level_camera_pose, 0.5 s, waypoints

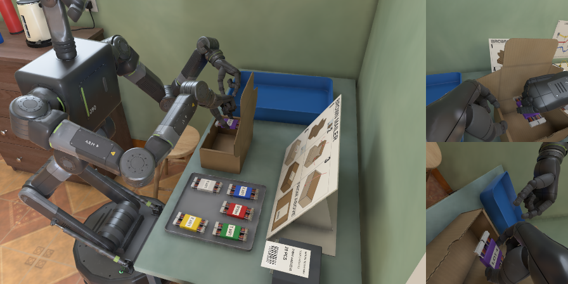R 22 713 980, 46 87 -15, 30 1 95, 27, tips 15 18 124, 16 75 126, 6 45 63, -10 43 56, -22 42 51. L 26 659 1094, -10 74 -67, -95 14 30, 15, tips 15 -26 125, 15 -68 125, 6 -44 74, -10 -40 66, -21 -39 60. Base. Camera 1617, -3 63 77, 100 5 0
R506678495546587485530501595027t500500500i500500500m500500500r500500500l500500500 L507665524490574433405514530015t500500500i500500500m500500500r500500500l500500500 B500500500

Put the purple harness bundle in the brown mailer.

R506696495546588485530501595012t502522495i502477495l501499501 L507665524491574433405514529015i499500500l500500501
